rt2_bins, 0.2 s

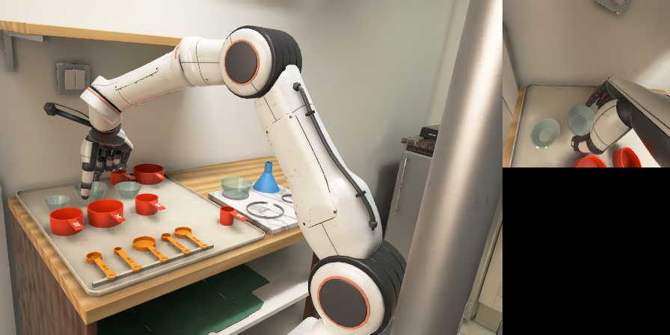R 813 2 941, 14 14 -98, 74 -68 1, 55, tips 21 14 177, 21 118 178, 9 62 95, -14 59 85, -30 58 76. Base. Camera -110 490 1328, 60 -75 -30, -76 -64 9

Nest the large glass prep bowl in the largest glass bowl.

0 119 114 150 128 128 123 181 128 128 128 128 128 128 128 128 128 128 128 128 128 128 128 128 128 128
